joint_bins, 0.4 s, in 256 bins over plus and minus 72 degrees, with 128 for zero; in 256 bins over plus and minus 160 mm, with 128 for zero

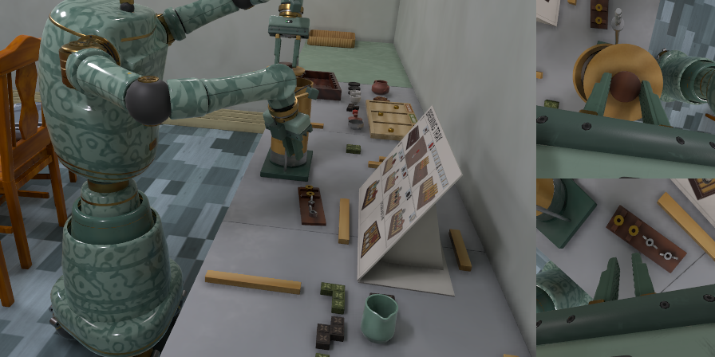R joints 101 46 -87 92 -110 82 -34, 603 -198 148, 22 32 -92, 82 -57 0, 18. L joints 128 24 -97 81 -84 95 -63, 544 43 317, -1 -38 -93, -100 1 0, 38. Torso joints 238. Base. Camera 674 -1311 618, -11 89 -44, 99 14 4

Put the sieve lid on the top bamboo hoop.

128 128 128 128 128 128 128 42 123 124 126 118 127 127 121 1 128 128 128 128
